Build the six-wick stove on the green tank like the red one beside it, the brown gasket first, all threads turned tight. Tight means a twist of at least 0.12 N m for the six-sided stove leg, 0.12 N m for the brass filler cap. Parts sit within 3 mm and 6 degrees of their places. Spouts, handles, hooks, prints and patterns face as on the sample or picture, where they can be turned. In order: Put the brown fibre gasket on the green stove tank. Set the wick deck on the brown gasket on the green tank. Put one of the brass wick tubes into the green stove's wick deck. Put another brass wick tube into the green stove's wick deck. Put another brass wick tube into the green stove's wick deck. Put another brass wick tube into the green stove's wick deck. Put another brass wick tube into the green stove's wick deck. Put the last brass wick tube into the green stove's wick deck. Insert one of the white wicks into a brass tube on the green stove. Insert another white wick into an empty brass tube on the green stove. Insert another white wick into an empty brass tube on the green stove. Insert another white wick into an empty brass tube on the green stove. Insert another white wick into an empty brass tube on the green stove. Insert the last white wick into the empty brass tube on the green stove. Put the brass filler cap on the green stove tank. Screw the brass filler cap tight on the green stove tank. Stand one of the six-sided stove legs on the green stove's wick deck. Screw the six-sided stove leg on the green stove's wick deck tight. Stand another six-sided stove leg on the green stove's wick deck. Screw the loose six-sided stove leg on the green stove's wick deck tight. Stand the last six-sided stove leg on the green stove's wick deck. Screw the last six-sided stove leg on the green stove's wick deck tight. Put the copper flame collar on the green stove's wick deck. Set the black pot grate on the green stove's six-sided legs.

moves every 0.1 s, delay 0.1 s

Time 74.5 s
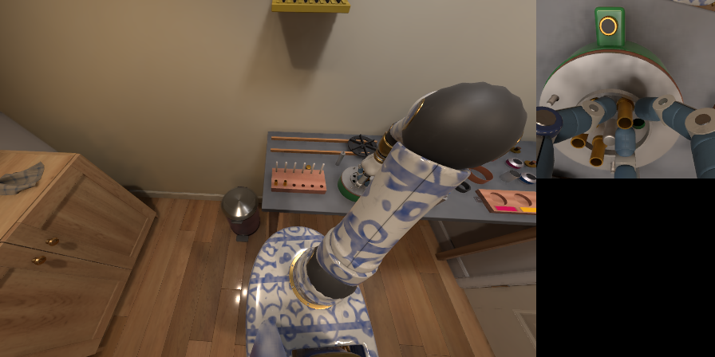C556 R590650343500600502407500536019t500482646i515509646m484509647e552538289

R500490500
R498486500
R490485500
R479487502499499500500t500498501i502501501m499501500
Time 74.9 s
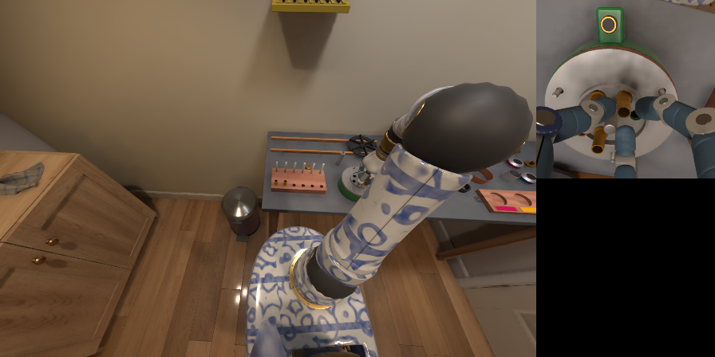C556 R590646343500600502407500536020t500482646i515509646m484509647e551537287

R466491502499498500500
R455495503500497501500
R445499503500496501500t500499500
R439502504499496500500
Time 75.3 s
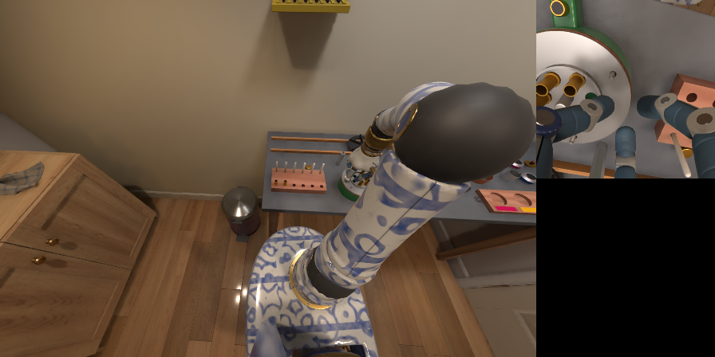C556 R574643344500600502405500533023t500481647i517510647m483510647e545535282

R438503504499496500500
R438503504499496501500
R438504504500496501500
R438504504500496501500
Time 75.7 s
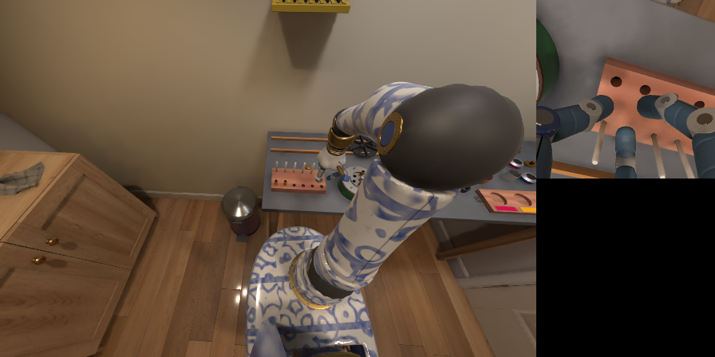C556 R548644345501600500404501527023t500480647i517510647m483510647e539533279

R439505504500497501500
R444507504499497501500
R454510503499497501500
R466511502
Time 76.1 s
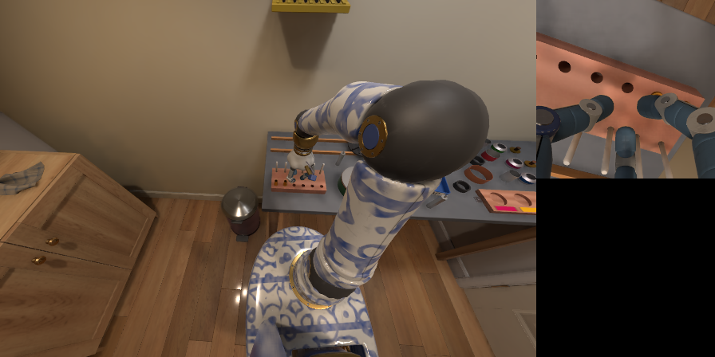C556 R524646347501600500403501522023t500480647i517510647m483510647e535534282

R480511502500499502500
R490509501
R497505500
hold
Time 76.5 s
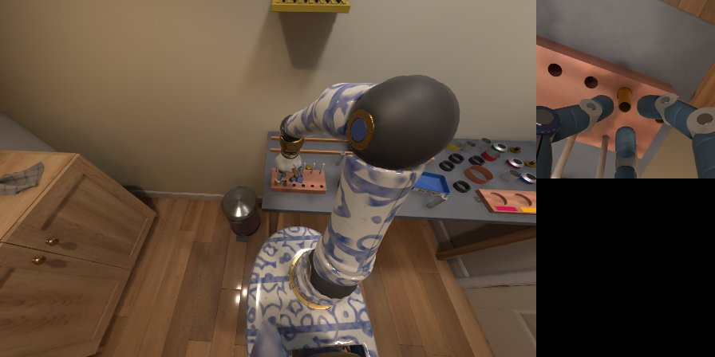C556 R516651347500600499402500521023t500480647i517510647m483510647e533535287

hold
hold
hold
R501502501
R501505502501500499500
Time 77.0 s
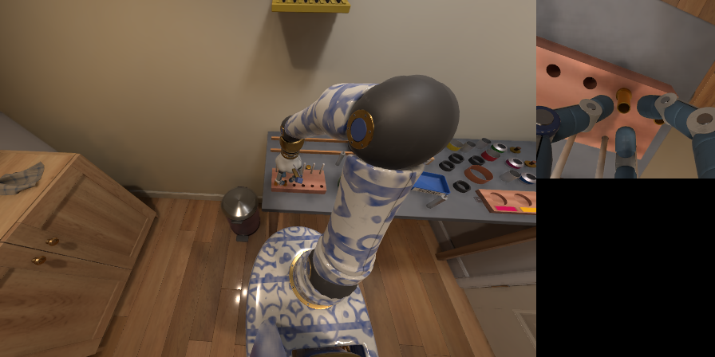C556 R516651347499600500402499521023t500480647i517510647m483510647e533535287

R501509502
R500511501
R500510500
R501507500
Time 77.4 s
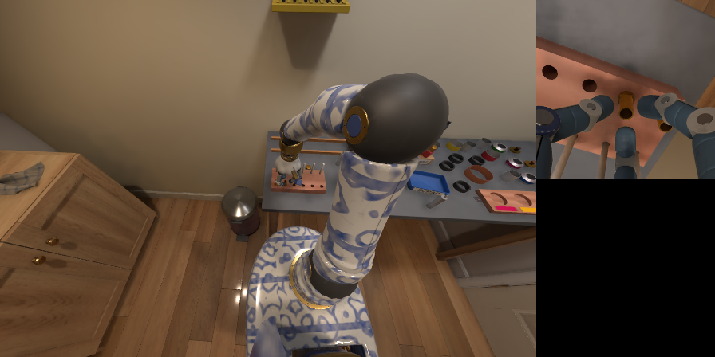C556 R516655348500600500402500521023t500480647i517510647m483510647e533536289

R501504500
hold
hold
Rt500503500i497498500m503498500
Rt500505500i495497500m505497500
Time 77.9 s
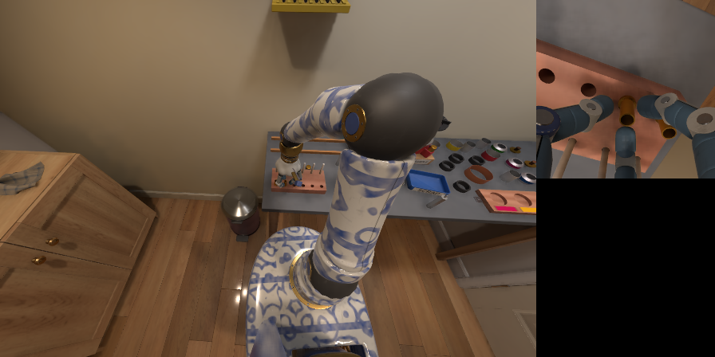C556 R516656348500600500402500521023t500480647i517510647m483510647e533537291

Rt500505500
Rt500505500i495497500m505497500
Rt500505500i495497500m505497500
Rt500505500i495497500m505497500
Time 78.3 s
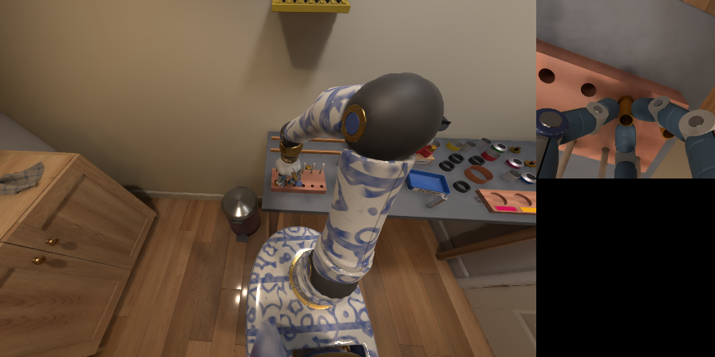C556 R516656348500600500402500521012t500486647i512507647m488507647e533537291

Ri499499499m501500499
Rt500504498i493496496m507496496
Rt500508495i488493492m512493492
Rt500511493i484491490m516491490
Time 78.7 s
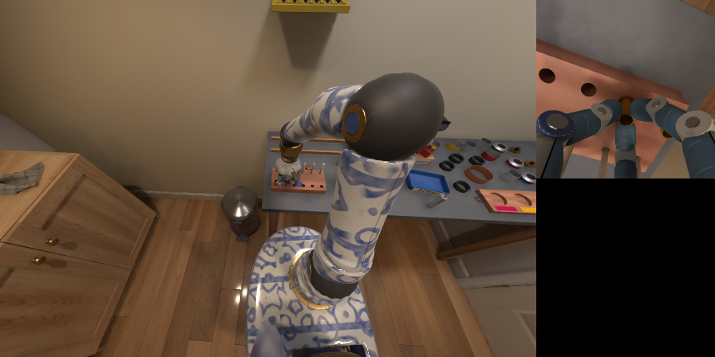C556 R516656348500600500402500521009t500488647i511506647m489506647e533537291

hold
Rt500510495i485493492
hold
hold
R500494500
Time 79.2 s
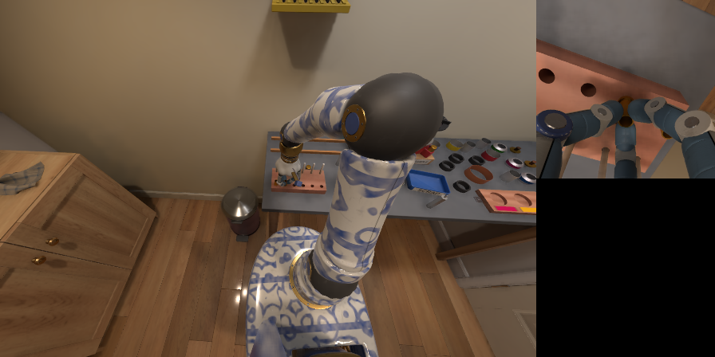C556 R516656348500600500402500521007t500489646i510505647m490506647e533537291

R500489500
R503483500
R508480500
R521481502500501500500
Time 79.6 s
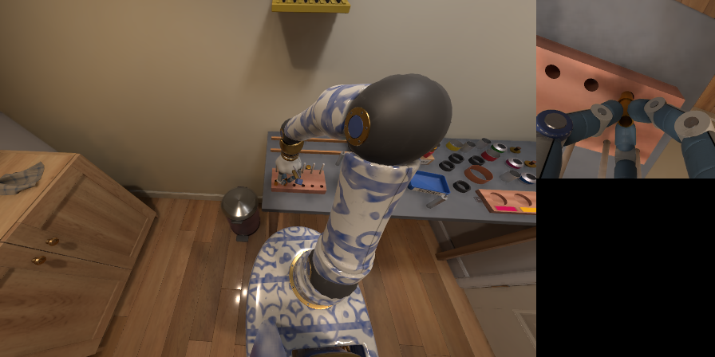C556 R517652348500600500402500521007t500489646i510505647m489506647e533536288

R535484504500502500500
R549487505500503500500
R558489505500504499500i485495492m515491491
R563491506500504499500
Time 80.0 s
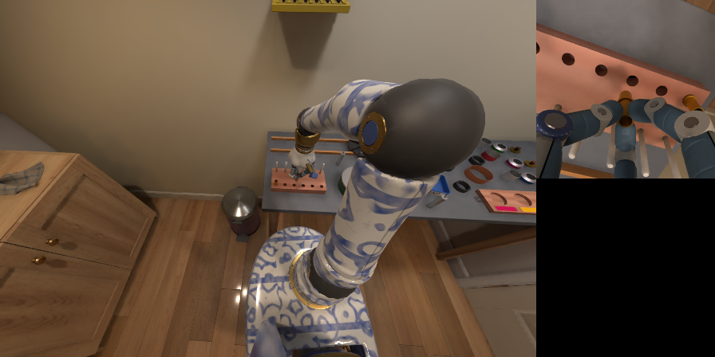C556 R530645349500600501403500523007t500489646i510505647m489506647e536534283

R565492507500504499500
R565493506499504500500
R564493506500504499500
R563494506500504499500
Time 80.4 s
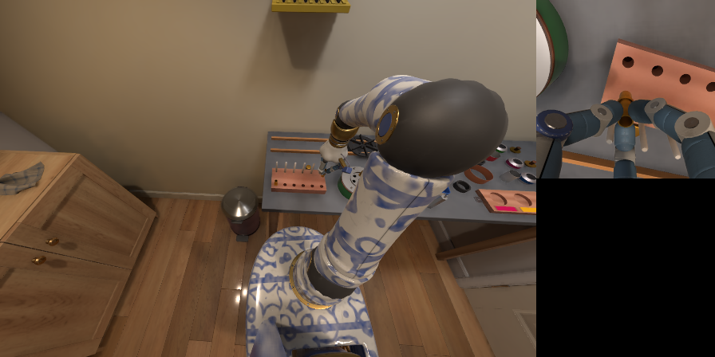C556 R557642352500600500404500529007t500489646i510506647m489506647e542535284

R560496506500504499500
R552500505500503499500
R540504504500502499500
R524507503
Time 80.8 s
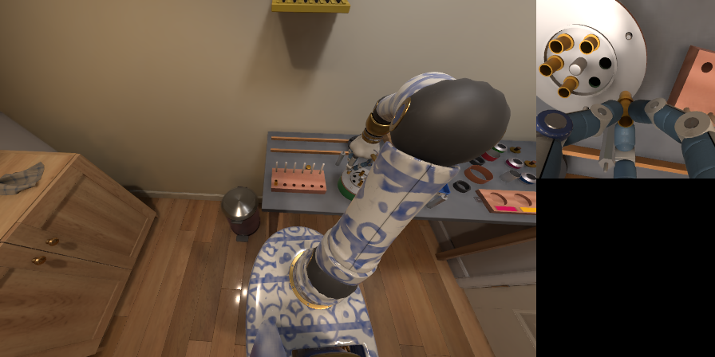C556 R582640354500600500406500534007t500489646i509506647m489506647e549538290

R512508501
R504505500
hold
R500500500
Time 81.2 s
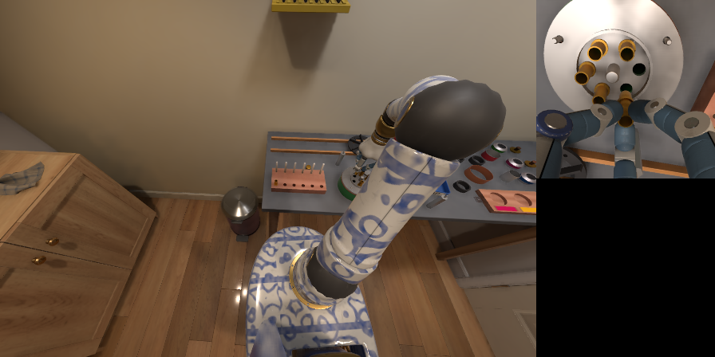C556 R589643355500600500406500535007t500489646i509506647m489506647e553540293

R500500500500501500500
hold
hold
Rm516493491
R499502500501500500500
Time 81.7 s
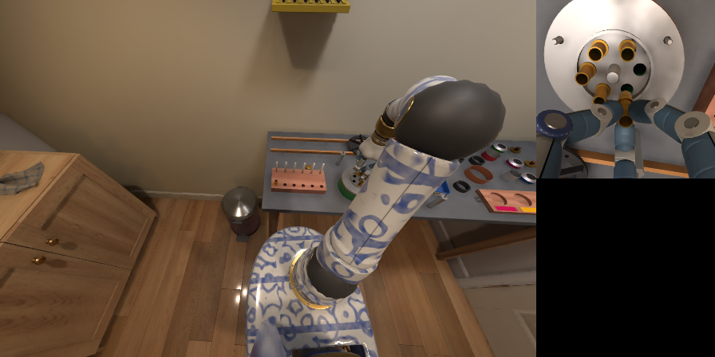C556 R589643355500600500407500536007t500489646i509506647m489506647e553540293

R499504499
R499505498502500500500
R500505499
R500505499
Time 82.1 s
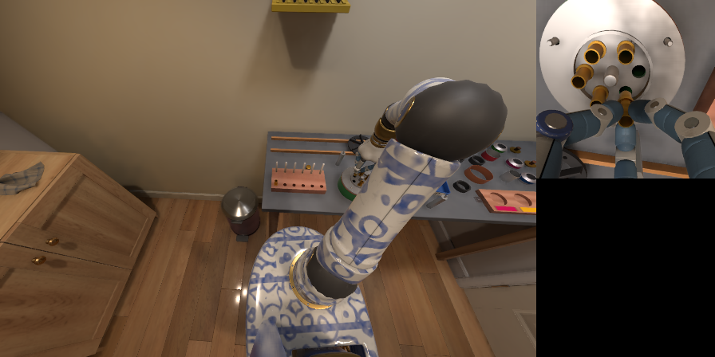C556 R589645354500600502407500536007t500489646i510506647m489506647e553539293

R500506500
R500506500
R500505500
R500505500
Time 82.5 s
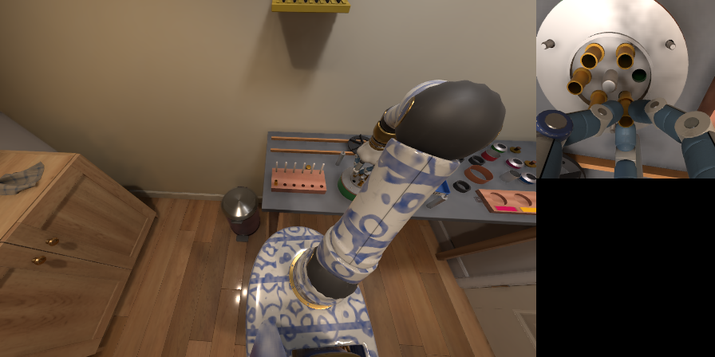C556 R589647354500600502407499536007t500489646i510506647m489506647e553540294

R500505500
R500505500
R500505500500500501500
R500505500
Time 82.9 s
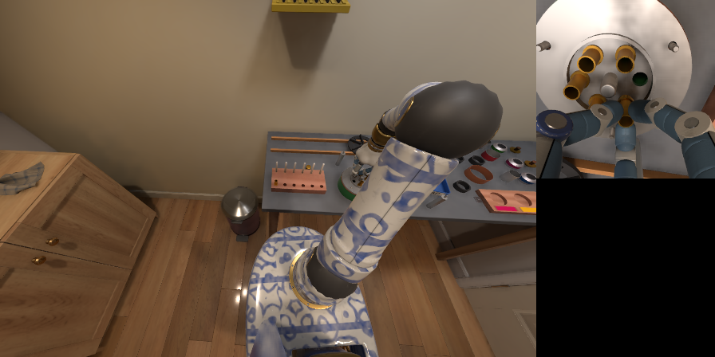C556 R589650354500600502407499536007t500489646i510506647m489506647e554540294

R501504500
hold
R500500500
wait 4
R500500500
Rt500505497i492497496m509495495
Rt500501500i499500500m501499500
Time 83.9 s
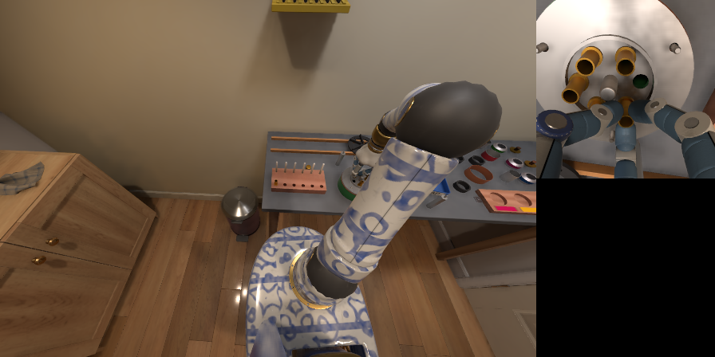C556 R589650354499600502407499536007t500489646i510506647m489506647e555541295

Rt500499500i501500500m499500500
Rt500498500i501501500m499501500
Ri502501499m499501499
Rt500497500m498501500
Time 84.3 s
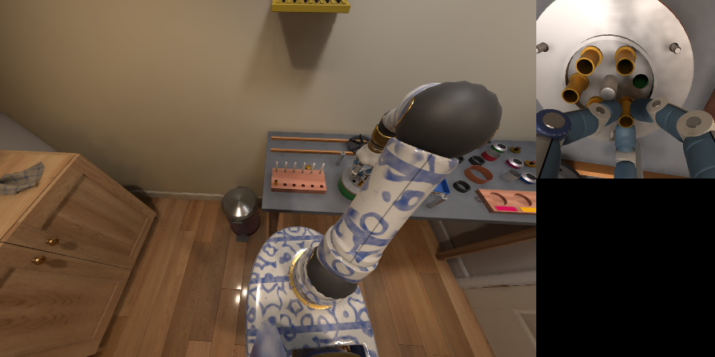C556 R589650354499600502407499536011t500487646i511507647m487507647e555541295

Rt500495500i505503500m496503500
Rt500496500i504502500m497502500
hold
Rt500498500
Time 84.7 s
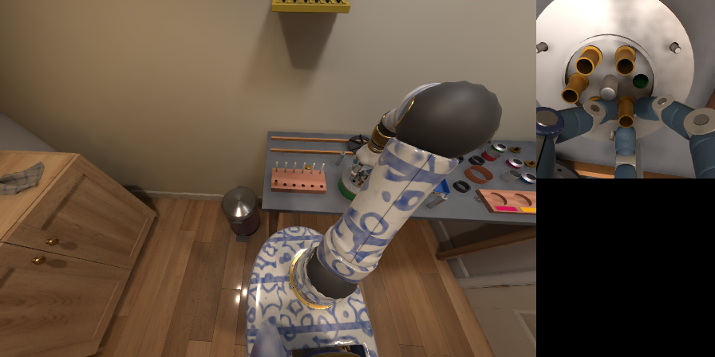C556 R589650354499600502407499536019t500483646i515509647m484509647e555541295

R500499500t500498501
R500497500
R500493500
R499486499
R494480499500499500500t500501500
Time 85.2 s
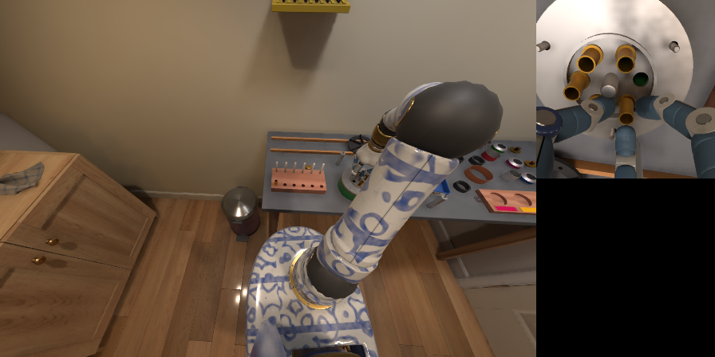C556 R589649354499600502407499536021t500481647i516509646m484509647e554541294

R484476499
R470479498500498500500t500499500i501501500m499501500
R453487496499497500500
R442496496499495500500
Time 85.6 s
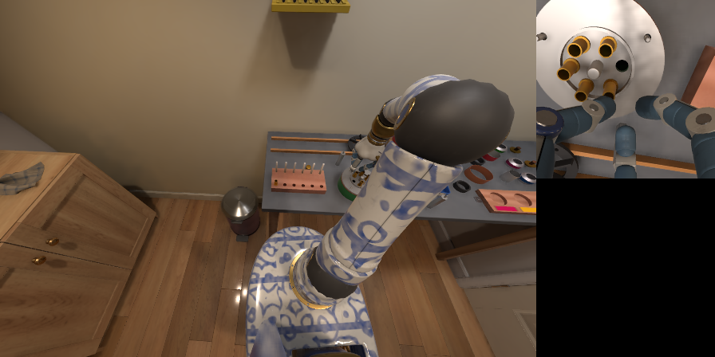C556 R582640354500600503406499534021t500482647i516509646m484509647e549537289

R437503496499495500500
R435507495499495500500
R434508495499495500500
R434507495500495501500
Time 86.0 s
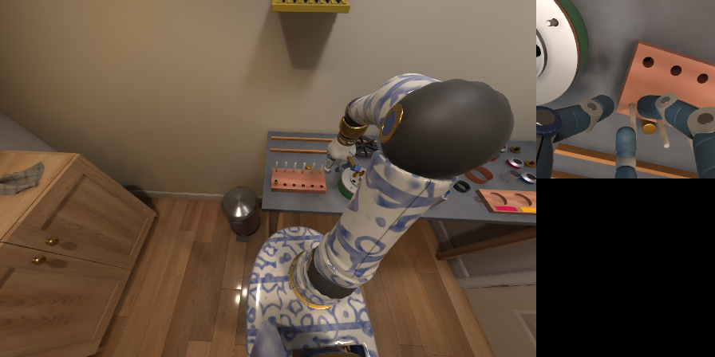C556 R556641352501600501404500528023t500480647i517510647m483510647e541534283

R434507495500495501500
R436508495499496501500
R437510495499496501500
R443511496499496501500
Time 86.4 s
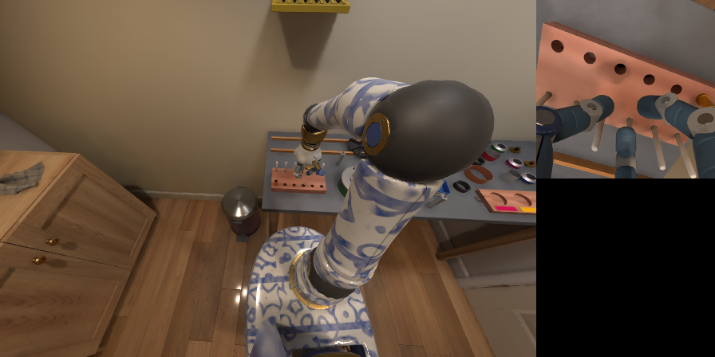C556 R529644350501600501402501521023t500480647i517510647m483510647e535534282

R453512497500496501500
R466513498500497501500
R481513499
R492510500
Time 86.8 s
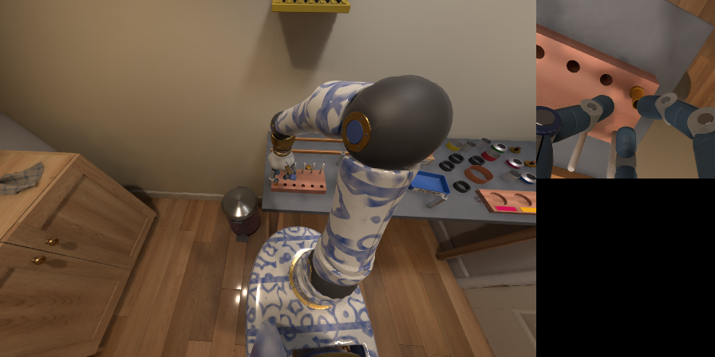C556 R509649348501600500401501516023t500480647i517510647m483510647e531535287

hold
hold
hold
R501504500
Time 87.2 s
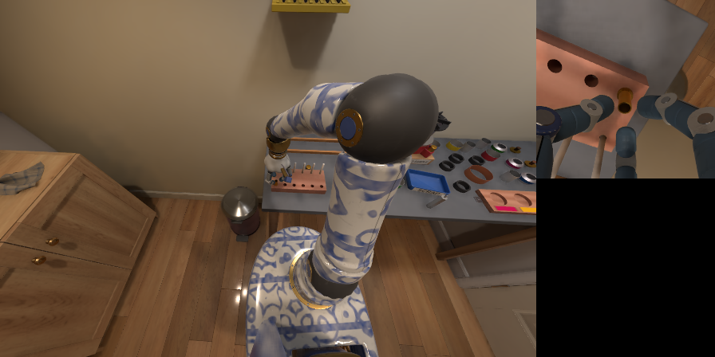C556 R506651348500600500401500515023t500480647i517510647m483510647e531536290

R501509500
R500512500
R500511500
R500506500
